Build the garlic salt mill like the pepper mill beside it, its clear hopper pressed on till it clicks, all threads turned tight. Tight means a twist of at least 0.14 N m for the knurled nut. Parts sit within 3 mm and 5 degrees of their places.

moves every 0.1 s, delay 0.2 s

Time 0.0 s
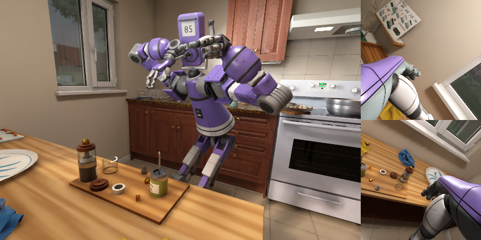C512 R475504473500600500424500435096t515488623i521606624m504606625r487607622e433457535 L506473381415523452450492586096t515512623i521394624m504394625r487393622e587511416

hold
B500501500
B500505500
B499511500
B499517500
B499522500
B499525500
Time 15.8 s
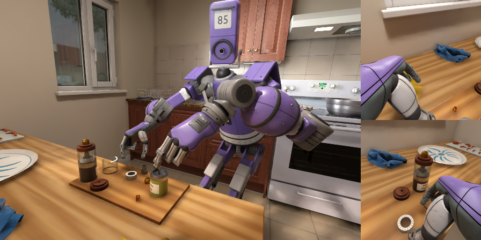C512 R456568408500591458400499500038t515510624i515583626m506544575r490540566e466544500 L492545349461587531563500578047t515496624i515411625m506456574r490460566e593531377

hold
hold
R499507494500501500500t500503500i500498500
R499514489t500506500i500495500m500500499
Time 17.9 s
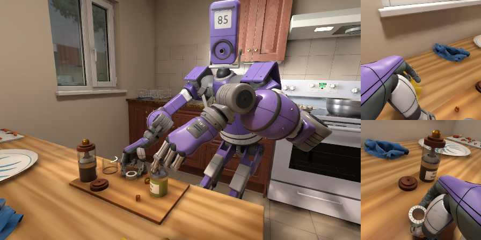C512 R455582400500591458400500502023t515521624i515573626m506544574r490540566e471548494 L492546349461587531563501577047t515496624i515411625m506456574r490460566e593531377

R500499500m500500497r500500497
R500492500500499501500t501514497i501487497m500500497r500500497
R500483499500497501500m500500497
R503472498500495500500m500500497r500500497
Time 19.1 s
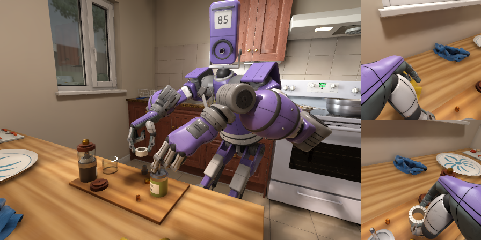C512 R468553390508591460402500481020t515522624i514571625m506544564r490542557e468536484 L492546349461587531563501577047t515496624i515411625m506456574r490460566e593531377

R526473480500492500500
R522485483499492500500e507488485
R516500488499493500500
R508514494500495500500
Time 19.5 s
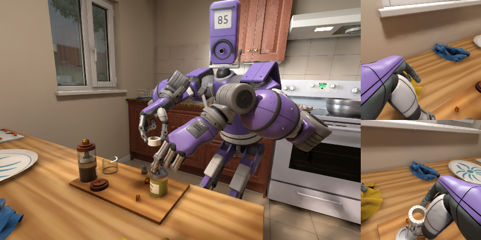C512 R481540381513591461406500467021t515522624i514571625m506545563r490542556e473528472 L492546349461587531563501577047t515496624i515411625m506456574r490460566e593531377

R503524498500497500500
R500527500
R500526500
R500526500
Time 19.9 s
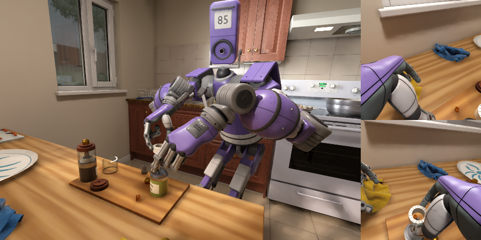C512 R483549379515591462407500462021t515522624i514571625m506545563r490542556e474532474 L492546349461587531563501577047t515496624i515411625m506456574r490460566e593531377

R500525500e501510506
R499523501e500508506
R500518501
R500511500t500514497m500500499r500501500
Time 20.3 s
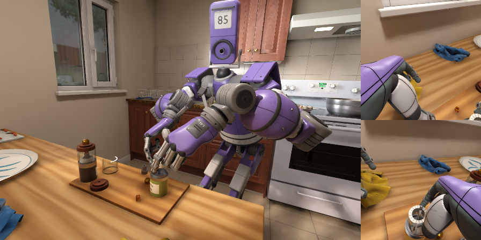C512 R483559379515591462407500462021t515522624i514571625m506545563r490542556e475536476 L492546349461587531563501577047t515496624i515411625m506456574r490460566e593531377

hold
hold
hold
hold
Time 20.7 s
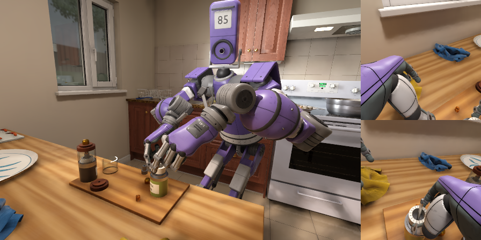C512 R483563379515591461407500463021t514522624i514571625m506545563r490543556e476538477 L492546349461587531563501577047t515496624i515411625m506456574r490460566e593531377

R500500501
R500501501500500499500
R500504501
R500506500
R500506500
R500506500
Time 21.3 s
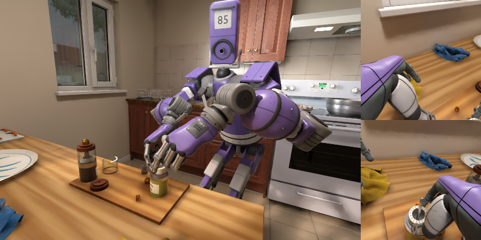C512 R483564379516591462407501462021t514522624i514571625m506545562r490543556e476539477 L492546349461587531563501577047t515496624i515411625m506456574r490460566e593531377

R500500500
R500497500
hold
hold
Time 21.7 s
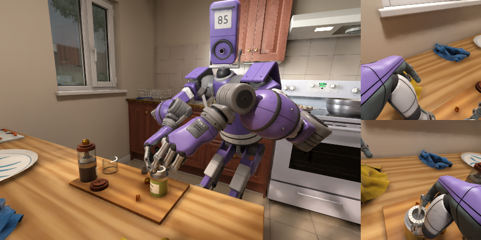C512 R483565379516591462407501463021t514522624i514571625m506545562r490543556e476540478 L492546349461587531563501577047t515496624i515411625m506456574r490460566e593531377

hold
hold
R499498500
R499496500
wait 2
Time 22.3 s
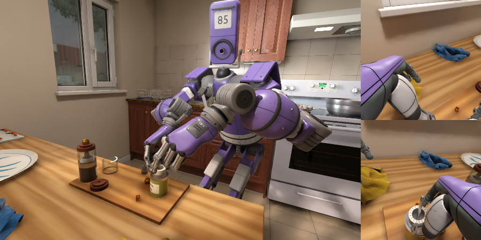C512 R483564379516591462407501463021t514522624i514571625m506545562r490543556e476539477 L492546349461587531563501577047t515496624i515411625m506456574r490460566e593531377

hold
R500500501499500500500
R501500501498500500500
R500502501498500499500
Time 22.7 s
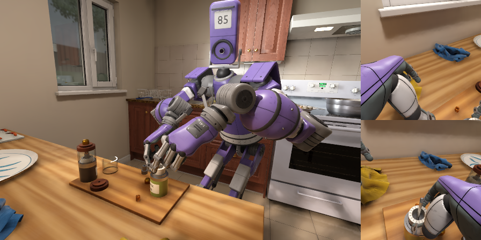C512 R483563379516591461407500462021t514522624i514571625m506545562r490543556e476539478 L492546349461587531563501577047t515496624i515411625m506456574r490460566e593531377

R500504500
R500505500
R500506500
hold
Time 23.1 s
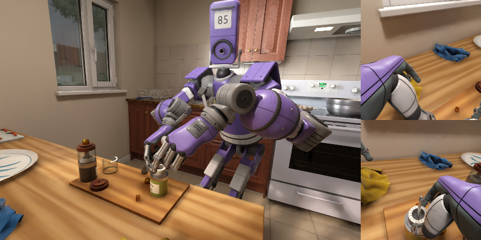C512 R483564379517590459407501462021t514522624i514571625m506545562r490543556e476540479 L492546349461587531563501577047t515496624i515411625m506456574r490460566e593531377

R500500500
hold
R500500500
hold
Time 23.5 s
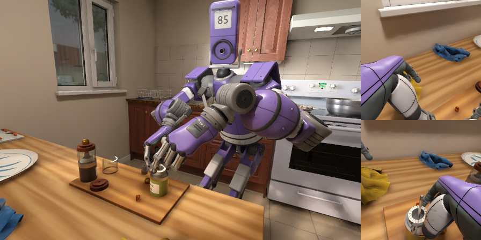C512 R483565379517590459407501462021t514522624i515571625m506545562r490543556e476541479 L492546349461587531563501577047t515496624i515411625m506456574r490460566e593531377

hold
hold
R500498500
R500496500
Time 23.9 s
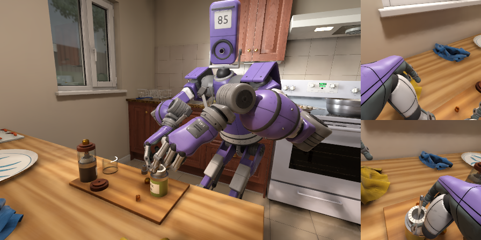C512 R483565379517590459407501462021t514522624i514571625m506545562r490543556e476541479 L492546349461587531563501577047t515496624i515411625m506456574r490460566e593531377

hold
hold
hold
hold
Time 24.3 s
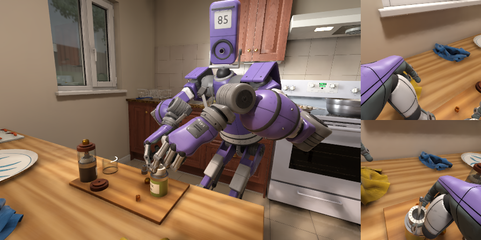C512 R483564379517590459407501462021t514522624i514571625m506545562r490543556e476540478 L492546349461587531563501577047t515496624i515411625m506456574r490460566e593531377

R500500500499500500500
R499502501
R499504501
R500505500
R500505500
hold
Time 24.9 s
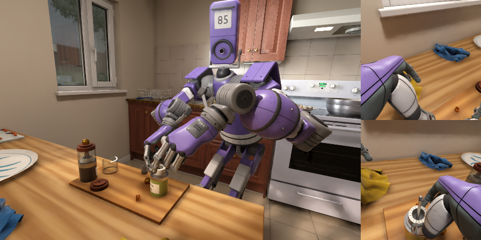C512 R483565380517589459407500462021t514522624i514571625m506545562r490543556e476541479 L492546349461587531563501577047t515496624i515411625m506456574r490460566e593531377

R500500500
hold
hold
hold
hold
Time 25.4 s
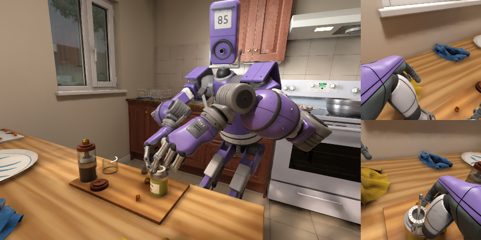C512 R483565379517589459407500462021t514522624i515571625m506545562r490543556e476541479 L492546349461587531563501577047t515496624i515411625m506456574r490460566e593531377

hold
Rt500513498
Rt500506499i501494499
Rt501500500i500501500
Rt500499500
Rt500499500i500502500
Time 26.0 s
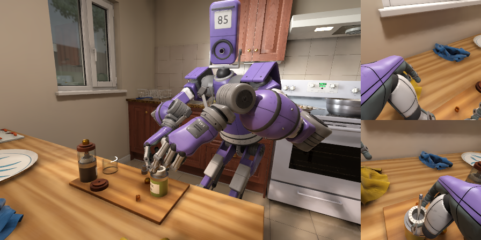C512 R483565379517589459407500462022t514522624i515572625m506545562r490543556e476541479 L492546349461587531563501577047t515496624i515411625m506456574r490460566e593531377

Rt500498500i500502500
R500499500t500497500i500503500
R499494503500499500500t500489500i500509500m500499505r500498504
R496487507499498500500t500491500m500498507r500497506
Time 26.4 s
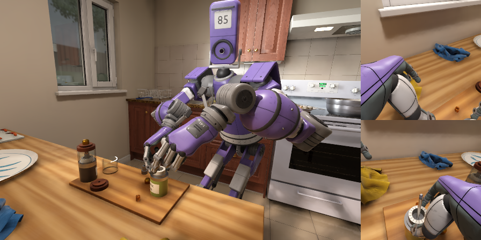C512 R483566379517589459407500462025t514520624i514575625m506545562r490543556e476541479 L492546349461587531563501577047t515496624i515411625m506456574r490460566e593531377

R489486518499497500500t501493500m500498508r500498507
R483490529500496500500m500500506r500499506
R478496537500496499500m500501505r500500504
R476502540500496499500r500500503e478502545
